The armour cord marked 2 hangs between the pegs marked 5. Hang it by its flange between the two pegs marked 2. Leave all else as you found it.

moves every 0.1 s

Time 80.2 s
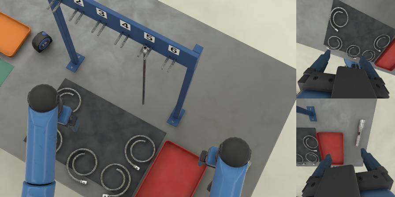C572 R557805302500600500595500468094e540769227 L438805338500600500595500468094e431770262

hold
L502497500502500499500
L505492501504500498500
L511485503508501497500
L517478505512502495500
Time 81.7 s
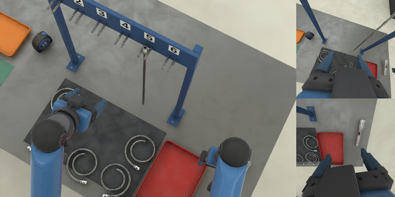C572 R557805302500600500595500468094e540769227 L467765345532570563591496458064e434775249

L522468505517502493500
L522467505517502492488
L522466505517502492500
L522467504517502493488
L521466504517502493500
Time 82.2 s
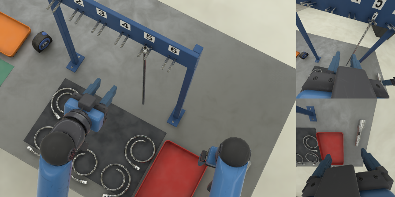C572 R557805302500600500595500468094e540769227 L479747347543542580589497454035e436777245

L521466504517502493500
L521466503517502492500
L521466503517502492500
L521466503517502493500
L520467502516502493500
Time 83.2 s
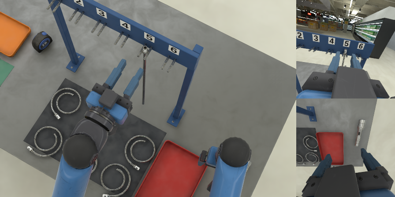C572 R557805302500600500595500468094e540769227 L495722350550500586586500450035e440776246

hold
L502500503
L506499508
L511498516
L515499522
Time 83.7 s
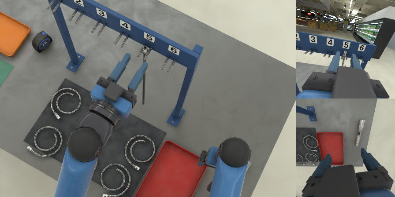C572 R557805302500600500595500468094e540769227 L499721355550500586586500450035e442774249

L515499524
L513499522
L509499516
L506499510
L502499504
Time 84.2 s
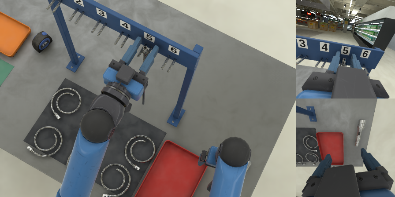C572 R557805302500600500595500468094e540769227 L504721364550500586586500450035e447770257

hold
hold
L500500500500500500464
hold
hold
hold
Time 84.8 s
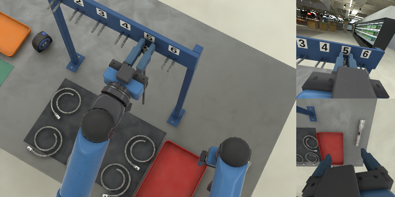C572 R557805302500600500595500468094e540769227 L504721364550500586586500450011e447770257

hold
hold
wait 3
L499496497
L498493494
L496493491
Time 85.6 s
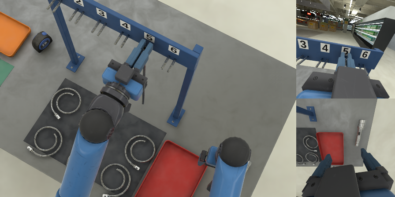C572 R557805302500600500595500468094e540769227 L504720363550500586586500450009e447770257

R500499499 L494495489
L494497488
L493499489
L489499492
L484499495
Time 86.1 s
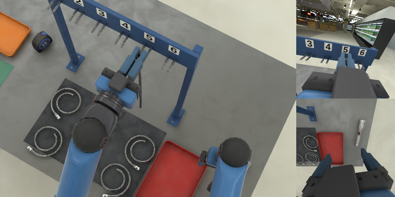C572 R557805302500600500595500468094e540769227 L500719358550500586586500450009e444772254

L475500499
L466500504
L461499509
L460500514
L462500519
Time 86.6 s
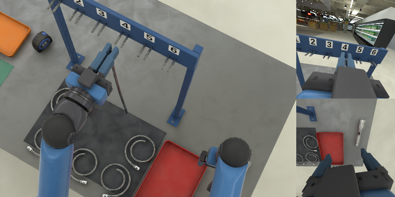C572 R557805302500600500595500468094e540769227 L482719361550500586586500450009e437773254

L464500524
L465499526
L466499526
L469499525
L473500522
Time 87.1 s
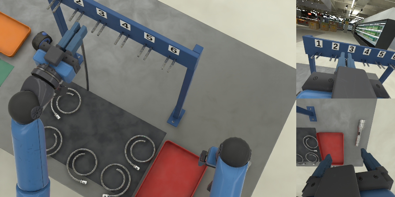C572 R557805302500600500595500468094e540769227 L463719376551500586586500449009e430769263

L480500516
L488499510
L495499505500499500500
hold
hold
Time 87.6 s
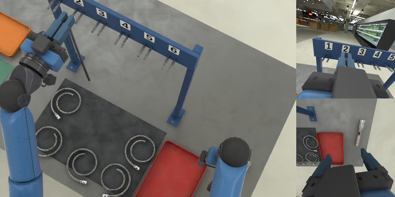C572 R557805302500600500595500468094e540769227 L457719381550500587587500450009e427767267

hold
hold
hold
hold
hold
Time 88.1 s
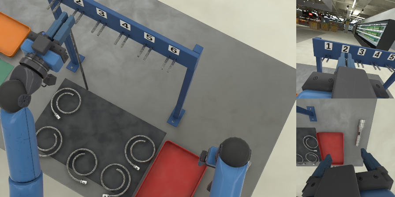C572 R557805302500600500595500468094e540769227 L457719381550500587587500450009e428767267

hold
hold
hold
hold
hold
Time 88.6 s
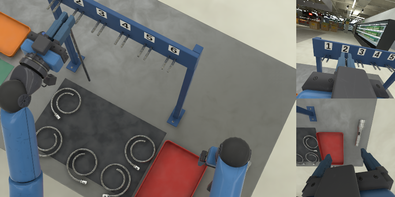C572 R557805302500600500595500468094e540769227 L457719381550500587587500450009e428767267

hold
hold
hold
hold
hold
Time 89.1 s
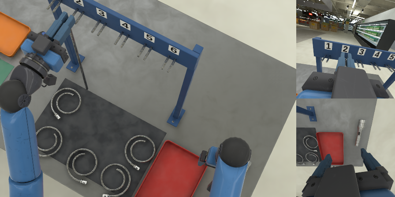C572 R557805302500600500595500468094e540769227 L457719381550500587587500450009e428767267

hold
hold
hold
hold
hold
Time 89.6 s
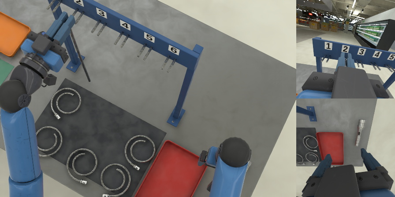C572 R557805302500600500595500468094e540769227 L457719381550500587587500450009e428767267

hold
hold
hold
hold
hold
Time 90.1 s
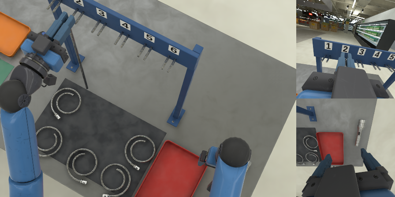C572 R557805302500600500595500468094e540769227 L457719381550500587587500450009e428767267

L500500501
L501500503
L502499505
L503499506
L504499507
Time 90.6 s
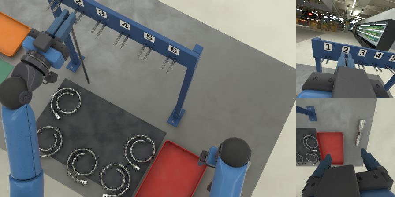C572 R557805302500600500595500468094e540769227 L458719383550500587587500450009e428766268

L504500507
L504500506
L503501506
L503503506
L503506506
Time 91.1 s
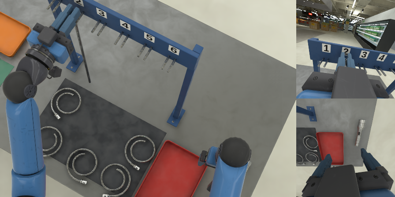C572 R557805302500600500595500468094e540769227 L460719387550500587587500450009e429764270

L503506505
L503504504
hold
L500501500
hold
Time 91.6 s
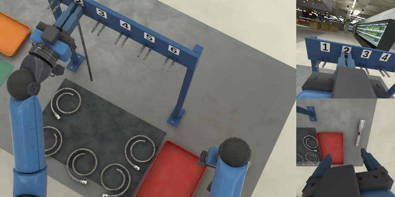C572 R557805302500600500595500468094e540769227 L461721389550500587587500450009e429764271

hold
hold
hold
hold
hold
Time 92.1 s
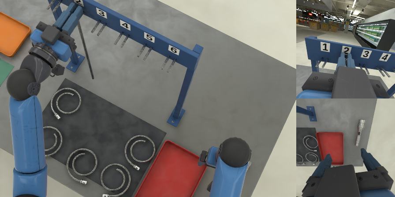C572 R557805302500600500595500468094e540769227 L461721389550500587587500450009e429764271

hold
hold
hold
L500501500500500500527
hold
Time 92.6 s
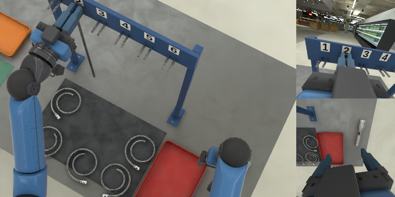C572 R557805302500600500595500468094e540769227 L461721389550500587587500450009e429764271

hold
hold
hold
hold
L500499499
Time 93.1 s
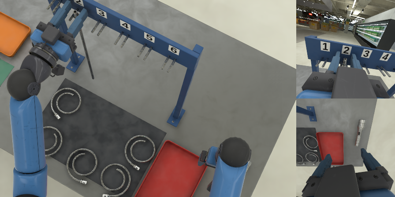C572 R557805302500600500595500468094e540769227 L461722389550500587587500450036e429764271

L499499496
L497499493500500500540
L493500487500500500540
L489500480500500500540
L485499473500500500530
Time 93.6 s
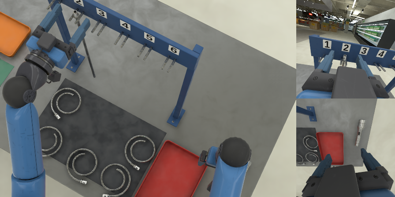C572 R557805302500600500595500468094e540769227 L458722383550500587587500450078e428767267

L482499468
L483500469
L485500473
L489500481
L494500488
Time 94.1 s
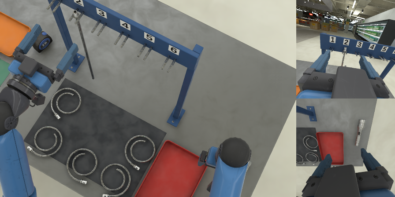C572 R557804302500600500595500468094e540769227 L449722369550500587587500450094e425773256

L497500495
hold
L500500500
hold
L500499499
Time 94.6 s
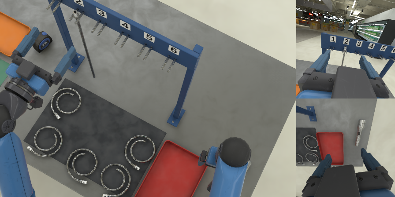C572 R557805302500600500595500468094e540769227 L449722367550500587587500450094e424773255

hold
hold
hold
hold
hold
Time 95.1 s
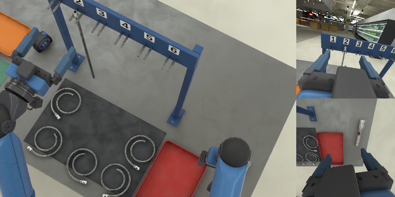C572 R557805302500600500595500468094e540769227 L449722367550500587587500450094e424773255

done
